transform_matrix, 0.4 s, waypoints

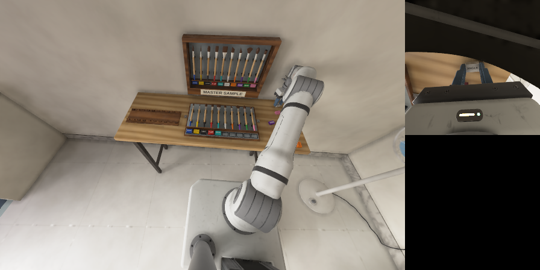R 722 -306 7, 0 0 -100, 31 -95 0, 31. Base. Camera -6 155 655, 55 4 -83, 8 -100 0
matrix: 0.951 0.309 -0.003 0.722 0.309 -0.951 0.003 -0.306 -0.002 -0.004 -1.000 0.007; gripper: 0.031
base: 0.000 0.000 0.000

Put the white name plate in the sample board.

matrix: 0.951 0.309 -0.001 0.711 0.309 -0.951 0.003 -0.296 -0.001 -0.003 -1.000 0.047; gripper: 0.001
